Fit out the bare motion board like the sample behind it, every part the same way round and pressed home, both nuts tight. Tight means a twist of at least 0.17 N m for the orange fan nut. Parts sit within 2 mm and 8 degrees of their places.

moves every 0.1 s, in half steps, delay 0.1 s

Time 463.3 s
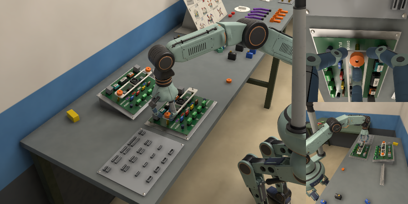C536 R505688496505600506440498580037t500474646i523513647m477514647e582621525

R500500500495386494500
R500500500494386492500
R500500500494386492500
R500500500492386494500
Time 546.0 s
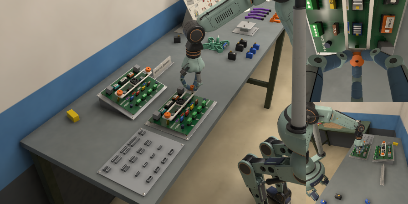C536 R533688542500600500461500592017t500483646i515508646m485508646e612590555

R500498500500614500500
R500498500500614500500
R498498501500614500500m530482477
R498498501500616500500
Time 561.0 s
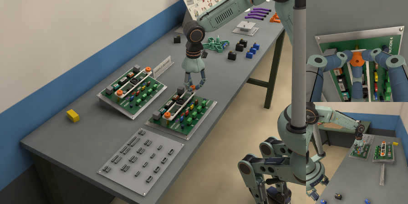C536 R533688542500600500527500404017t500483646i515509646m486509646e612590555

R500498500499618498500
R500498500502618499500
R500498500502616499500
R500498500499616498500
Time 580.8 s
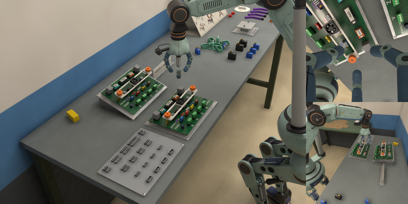C536 R518666538500600500501500600050t500467647i529517647m471517646e604595551

hold
hold
hold
hold
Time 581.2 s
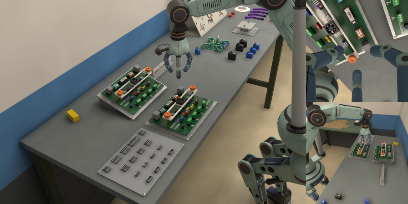C536 R518666538500600501502500600050t500467647i529517647m471517646e604595551

hold
hold
hold
hold
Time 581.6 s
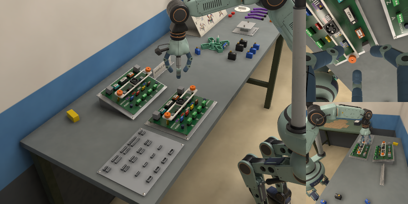C536 R518666538500600501502499600050t500467647i529517647m471517646e604595551

done
